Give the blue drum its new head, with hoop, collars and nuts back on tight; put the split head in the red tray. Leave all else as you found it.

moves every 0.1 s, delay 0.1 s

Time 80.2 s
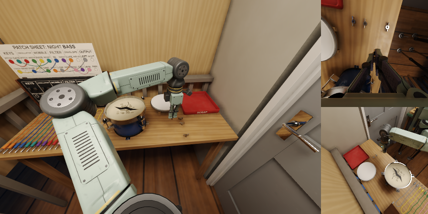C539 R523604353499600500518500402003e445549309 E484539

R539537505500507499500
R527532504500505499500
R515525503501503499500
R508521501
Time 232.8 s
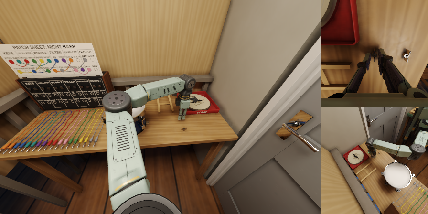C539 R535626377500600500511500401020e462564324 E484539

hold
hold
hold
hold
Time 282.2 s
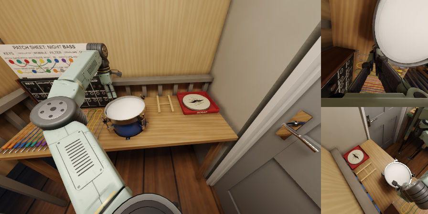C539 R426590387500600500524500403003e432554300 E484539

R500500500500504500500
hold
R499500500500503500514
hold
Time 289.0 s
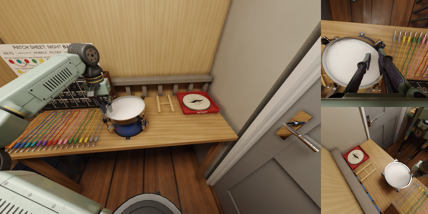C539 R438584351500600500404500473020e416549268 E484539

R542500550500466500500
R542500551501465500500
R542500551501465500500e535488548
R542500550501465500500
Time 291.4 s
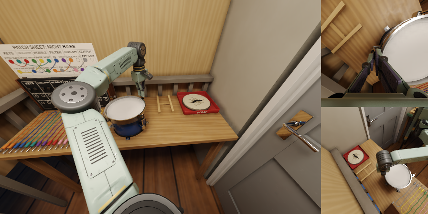C539 R471590391500600500434500425003e443547307 E484539

R500500500500546500500
R500500500500545500500
R500500500500541500500
R500500500500536500500
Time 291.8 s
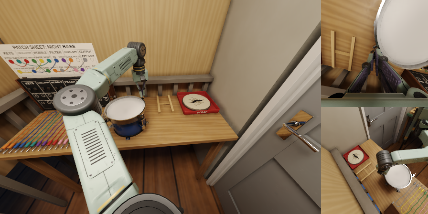C539 R471590391500600500403500477003e443549308 E484539

R500500500500523500500
hold
hold
hold
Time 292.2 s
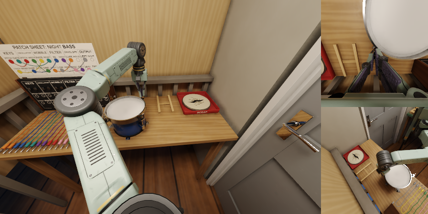C539 R471590391500600500400500495004e443550308 E484539

R500500500500502500514
hold
hold
hold
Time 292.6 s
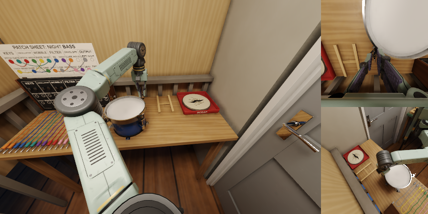C539 R471590391500600500400500496020e443550308 E484539

hold
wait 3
R500494500
R500486499
R503474493
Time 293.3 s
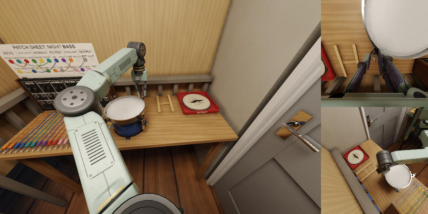C539 R471588391500600500400500497020e443549308 E484539

R505467486500500500540
R509466476
R511471470
R510480473e492484484
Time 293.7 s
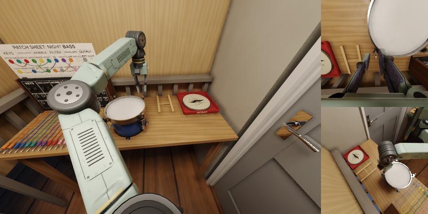C539 R474576384500600501400500497031e442542303 E484539

R506487483
R503495493
R501499498
hold
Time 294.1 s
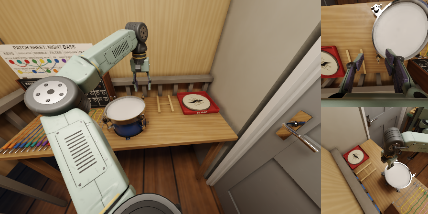C539 R476571378500600500400500497060e440540300 E484539

hold
hold
hold
hold
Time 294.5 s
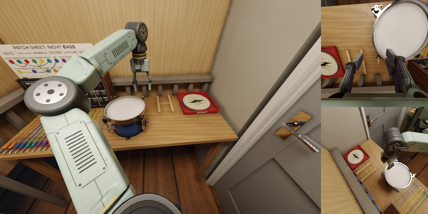C539 R476571378500600500400500497060e441540300 E484539

hold
hold
hold
hold
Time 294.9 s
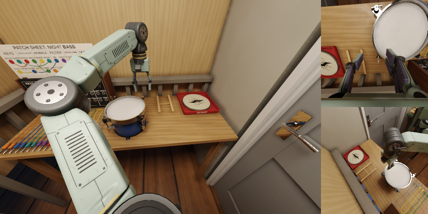C539 R476571378500600500400500497060e441540300 E484539

done
